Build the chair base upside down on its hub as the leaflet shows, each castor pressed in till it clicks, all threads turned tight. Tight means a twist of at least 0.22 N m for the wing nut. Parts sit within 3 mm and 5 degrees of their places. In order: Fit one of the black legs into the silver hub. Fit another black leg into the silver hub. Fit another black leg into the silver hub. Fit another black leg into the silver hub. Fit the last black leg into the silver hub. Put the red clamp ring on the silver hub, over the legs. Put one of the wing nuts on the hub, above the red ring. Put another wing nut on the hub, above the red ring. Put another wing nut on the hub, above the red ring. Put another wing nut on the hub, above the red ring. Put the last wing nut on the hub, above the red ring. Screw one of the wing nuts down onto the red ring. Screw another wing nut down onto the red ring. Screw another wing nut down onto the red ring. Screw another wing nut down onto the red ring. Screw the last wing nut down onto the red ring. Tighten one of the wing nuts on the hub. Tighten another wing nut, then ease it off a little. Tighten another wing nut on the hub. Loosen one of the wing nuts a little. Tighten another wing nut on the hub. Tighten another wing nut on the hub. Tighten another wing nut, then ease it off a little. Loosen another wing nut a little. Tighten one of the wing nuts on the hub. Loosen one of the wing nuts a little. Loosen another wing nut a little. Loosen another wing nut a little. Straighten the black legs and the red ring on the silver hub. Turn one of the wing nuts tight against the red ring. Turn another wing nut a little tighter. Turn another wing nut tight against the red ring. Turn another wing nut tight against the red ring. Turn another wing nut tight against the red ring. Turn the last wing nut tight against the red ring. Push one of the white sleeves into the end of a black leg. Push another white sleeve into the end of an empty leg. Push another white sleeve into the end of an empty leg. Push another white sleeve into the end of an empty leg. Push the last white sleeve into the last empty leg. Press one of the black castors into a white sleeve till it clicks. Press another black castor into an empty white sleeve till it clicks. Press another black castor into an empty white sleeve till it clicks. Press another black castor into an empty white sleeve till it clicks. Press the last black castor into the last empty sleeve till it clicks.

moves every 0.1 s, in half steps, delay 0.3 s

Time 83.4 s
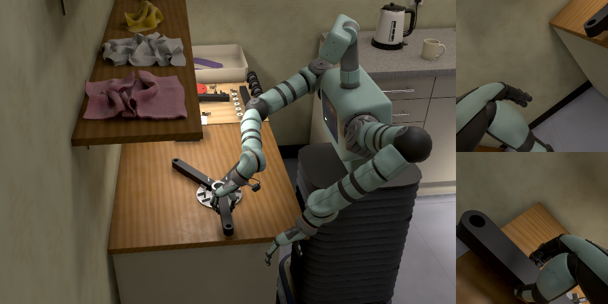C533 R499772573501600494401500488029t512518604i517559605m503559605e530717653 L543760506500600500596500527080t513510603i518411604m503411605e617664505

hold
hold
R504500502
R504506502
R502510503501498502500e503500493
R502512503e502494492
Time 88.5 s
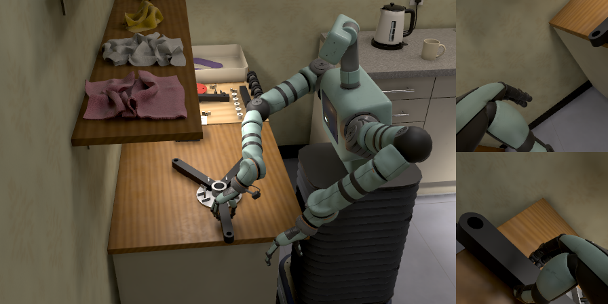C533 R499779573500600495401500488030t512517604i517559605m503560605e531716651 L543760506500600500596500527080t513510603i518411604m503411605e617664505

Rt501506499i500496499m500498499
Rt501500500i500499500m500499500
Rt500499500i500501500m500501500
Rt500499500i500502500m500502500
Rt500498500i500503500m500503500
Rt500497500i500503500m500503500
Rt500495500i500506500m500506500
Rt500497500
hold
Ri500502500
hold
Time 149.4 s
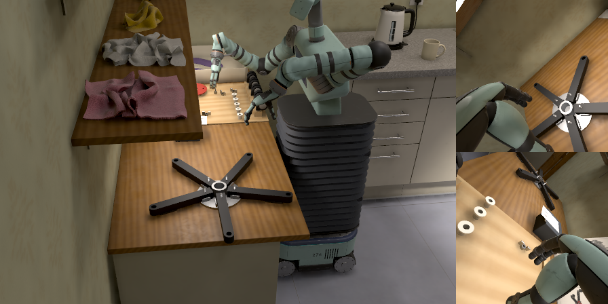C533 R484756803492600502477500403060t513503605i518575606m504575605e549753844 L530709619500600500596500527080t513510603i518411604m503410605e626655631

R419504548502506496500e441456470
R431516540501506497500e450462469
R447536532502506499500
R461550524502504499500
R480550514
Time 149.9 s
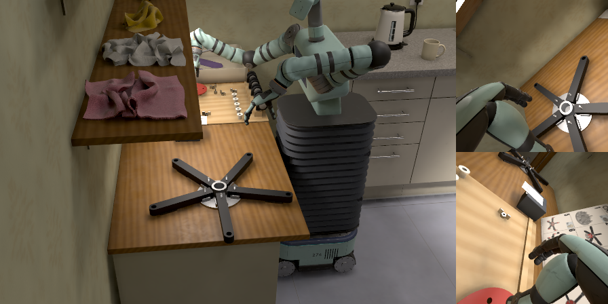C533 R461757816499600500472500404060t513503605i518575606m504575605e532741838 L530709620500600500596500527080t513510603i518411604m503410605e626655631

R493542505
R501522502
R503504501
hold
hold
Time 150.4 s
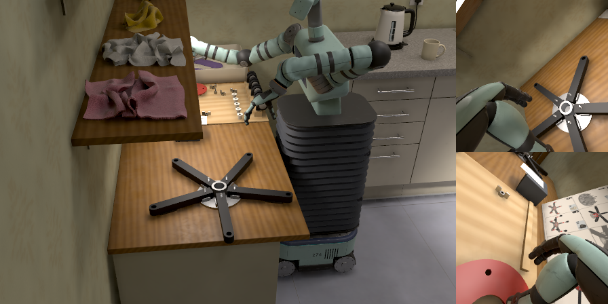C533 R451770822501600500469500405060t513503605i518575606m504575605e526737833 L530709620500600500596500527080t513510603i518411604m503410605e626655631

R501508502
R501520502
R502524503
R502524503499500503500
R501524502
R501520502
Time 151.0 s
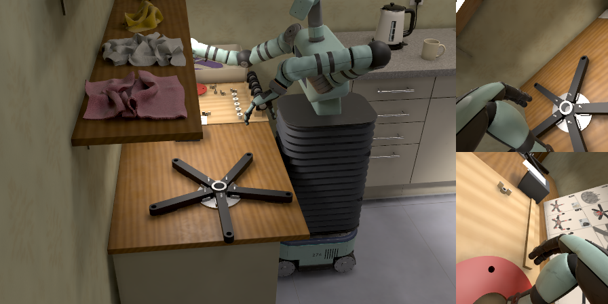C533 R451773822501600500469501405060t513503605i518575606m504575605e526738832 L530709619500600500596500527080t513510603i518411604m503410605e626655631

R503514501
R502508499
R502502499
R503500501
Rt500502500i500499500m500497500
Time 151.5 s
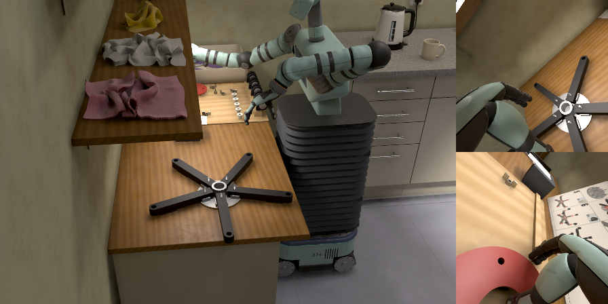C533 R451780822499600500469500405060t513503605i518575606m504575605e526739831 L530709620500600500596500527080t513510603i518411604m503410605e626655631

Rt500504500i500497500m500495500
hold
Rt500504500i500497500m500495500
Rt500504500i500496500m500495500
Rm500495500
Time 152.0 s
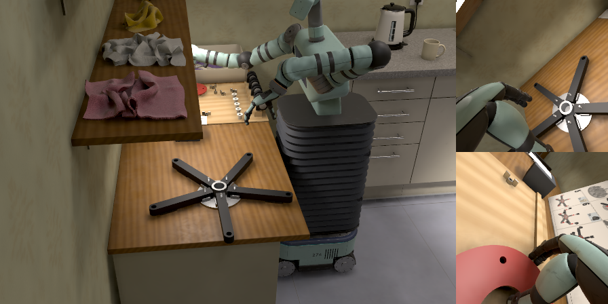C533 R451780822499600500469500405057t513504605i518574606m504572605e526739831 L530709620500600500596500527080t513510603i518411604m503410605e626655631

Rt500504500i500496500m499500500
Rt500504500i500496500m500501500
Rt500499500i500495500
Rt500503500i500498500m500498500
Rt500514498i500491499m500494499
Rt501525495i500485497m500491498
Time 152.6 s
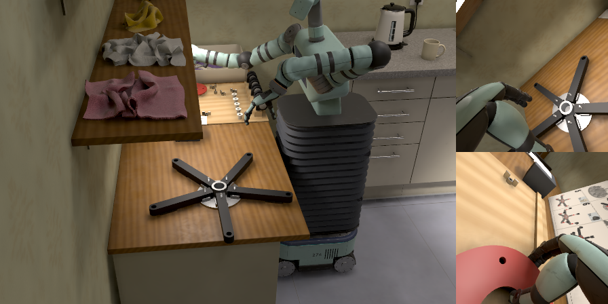C533 R451780822499600500469500405046t513509605i518568606m504568605e526739831 L530709620500600500596500527080t513510603i518411604m503410605e626655631

Rt502528494i500483497m500491498
R502494499t502529493i499481496m500489497
R502490499
R503484501
R503476501
R503456501
R503434501
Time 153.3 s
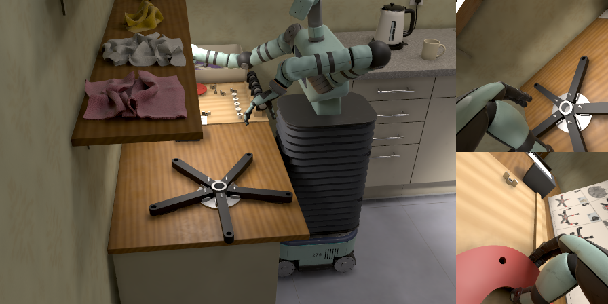C533 R451780822499600500469500405042t513511605i517566605m503566605e526739831 L530709620500600500596500527080t513510603i518411604m503410605e626655631

R503418501
R504414499
R504426499
R502444499
R501468502
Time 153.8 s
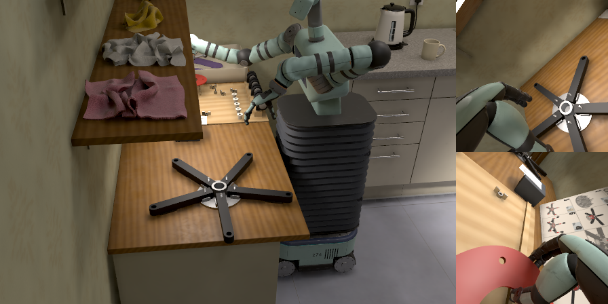C533 R451764822499600500469500405042t513511605i517566605m503566605e526736834 L530709620500600500596500527080t513510603i518411604m503410605e626655631

hold
hold
hold
R502496499502500499500
hold
B500502500
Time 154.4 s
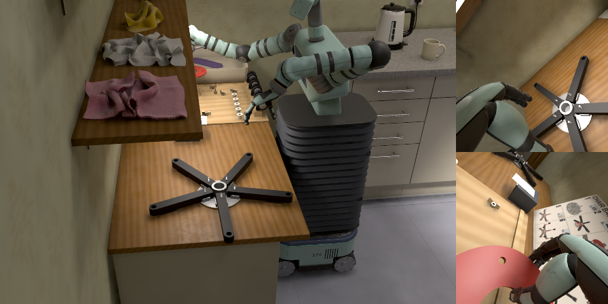C533 R451755822499600500469500405042t513511605i517566605m503566605e524732836 L530709620500600500596500527080t513510603i518411604m503410605e626655631

Rt500529493m501490498 B500508500
B500518500
B500528500
B500537500
B500545501
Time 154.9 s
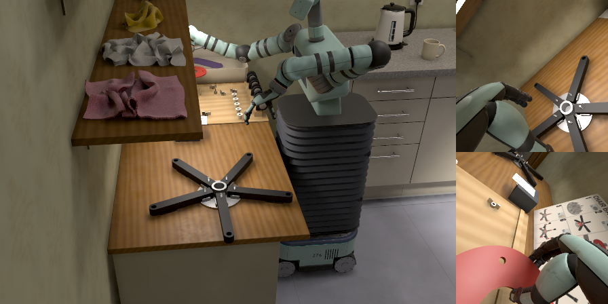C533 R451755821500600500469500405042t513511605i517566605m503566605e524732834 L530708619500600500596500527080t513510603i518411604m503410605e626655629

B500552501
Rt503528493 B500558500
R504494499 B500562500
B500565501
B500566501
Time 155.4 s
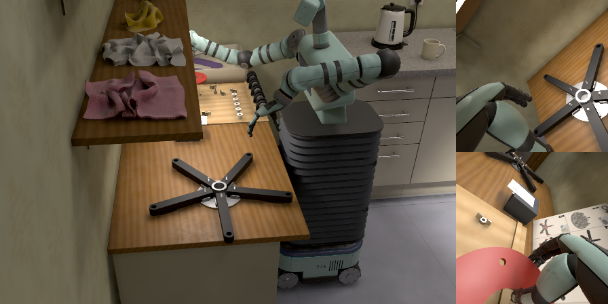C533 R453755799500600500469500405042t511511605i517566605m504566605e526732812 L533709596500600500596500528080t513510603i518411604m503410605e628655608

B500566500
B500566500
B500563501
B500558501
B500553500
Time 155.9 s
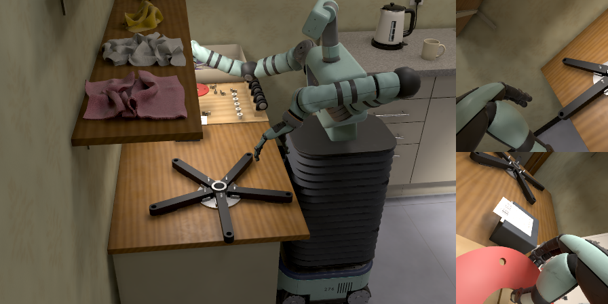C533 R457755762500600500469500405042t512511605i517566605m504566605e530732776 L536709560500600500596500528080t513510603i518411604m503410605e632655572

B500546500
Rt504528493 B500538501
B500530501
B500521500
B500511500
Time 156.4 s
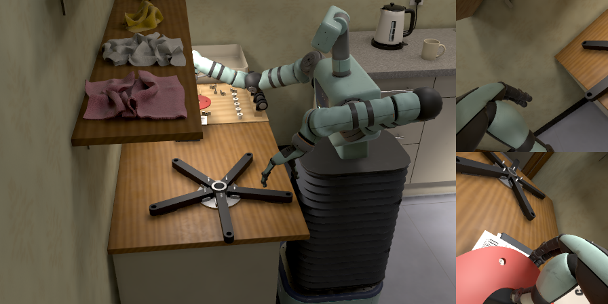C533 R460755733500600501469501405042t512511605i517566605m504566605e533732745 L539709531500600500596500528080t513510603i518411604m503410605e635655541

hold
hold
hold
hold
Rt501529493m500490498
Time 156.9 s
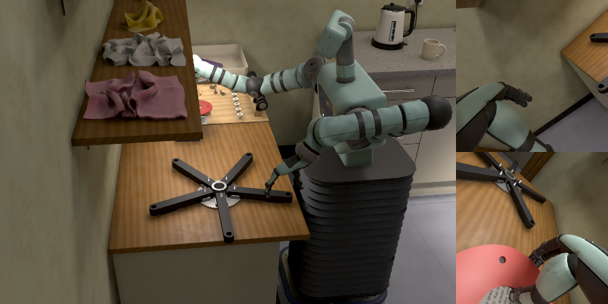C533 R461755721500600501470501405042t514511605i517566605m504566605e534732735 L541709518500600500596500528080t513510603i518411604m503410605e637655531

hold
hold
hold
R507496475500510500500
R513496448500522500500
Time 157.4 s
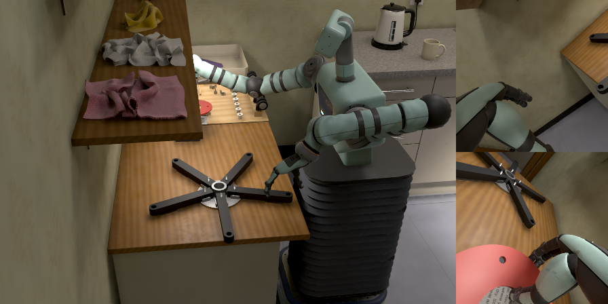C533 R461755721500600500470500405042t514511605i517566605m504566605e534732735 L541709519500600500596500528080t513510603i518411604m503410605e637655531

R517496423502532499500
R522496405502540499500
R524496394500544500500t500528493i501481496e521550466
R526496385499548498500e514546454
R525496384499548498500e508536448
